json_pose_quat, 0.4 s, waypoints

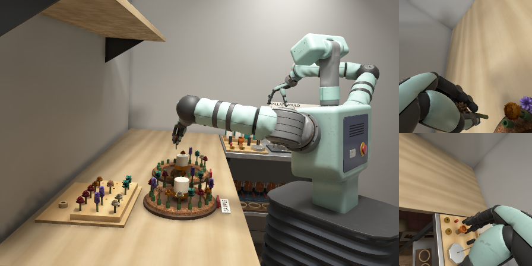R 456 -364 310, 0 0 -100, 100 0 0, 81, tips 13 -10 103, 18 89 104, 3 90 105. L 660 124 125, 12 15 -98, -96 28 -7, 1, tips 14 -32 105, 20 -46 105, 5 -45 105. Base. Camera -383 1085 454, 67 -71 -20, -72 -69 7
{"right": {"position": [0.456, -0.364, 0.310], "rotation": [0.001, -0.707, -0.707, -0.001], "gripper": 0.081, "thumb": [0.013, -0.010, 0.103], "index": [0.018, 0.089, 0.104], "middle": [0.003, 0.090, 0.105]}, "left": {"position": [0.660, 0.124, 0.125], "rotation": [0.093, -0.599, 0.795, 0.025], "gripper": 0.001, "thumb": [0.014, -0.032, 0.105], "index": [0.020, -0.046, 0.105], "middle": [0.005, -0.045, 0.105]}, "base": [0.000, 0.000, 0.000]}

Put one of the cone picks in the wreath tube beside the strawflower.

{"right": {"position": [0.457, -0.364, 0.310]}, "left": {"position": [0.659, 0.127, 0.088], "thumb": [0.013, -0.033, 0.104], "index": [0.020, -0.045, 0.105]}}
